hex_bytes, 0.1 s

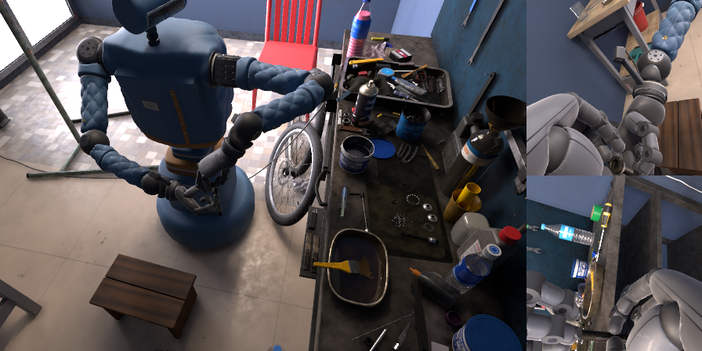R -135 792 595, 95 -22 23, 31 43 -85, 0, tips 18 36 108, 24 52 109, 6 45 63, -14 43 56. L -141 736 594, 0 100 0, 93 0 37, 24, tips 17 -26 124, 25 -67 125, 6 -67 124, -13 -40 67. Camera 876, 0 76 65, 100 0 0

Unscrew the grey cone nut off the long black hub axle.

8008007FF800800800FFF8008008008008008008008008008008008007FC8017F8801809A4ABF3800800800800800800800800800800800800
